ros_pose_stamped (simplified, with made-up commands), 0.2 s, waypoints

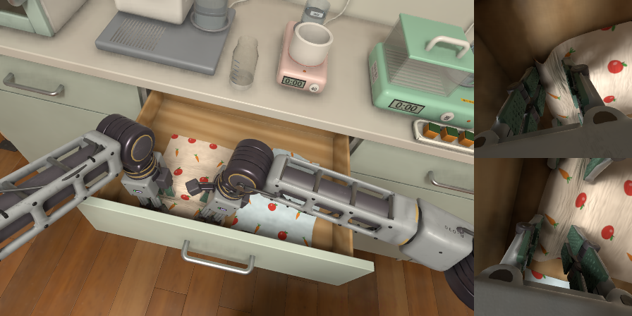R 456 338 708, 0 26 -96, 100 0 0, 39. L 455 456 706, 1 -17 -99, 100 -2 1, 37. Camera 188 304 1354, 55 -1 -83, 18 -98 13
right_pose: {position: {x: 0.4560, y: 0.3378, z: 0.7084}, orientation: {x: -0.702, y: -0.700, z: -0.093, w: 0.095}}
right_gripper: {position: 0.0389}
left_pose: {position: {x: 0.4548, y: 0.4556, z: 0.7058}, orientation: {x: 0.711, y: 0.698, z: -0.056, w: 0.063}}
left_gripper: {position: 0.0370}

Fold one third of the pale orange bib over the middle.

right_pose: {position: {x: 0.4504, y: 0.3358, z: 0.7026}, orientation: {x: -0.703, y: -0.698, z: -0.095, w: 0.098}}
right_gripper: {position: 0.0133}
left_pose: {position: {x: 0.4480, y: 0.4527, z: 0.7010}, orientation: {x: 0.710, y: 0.699, z: -0.063, w: 0.063}}
left_gripper: {position: 0.0114}
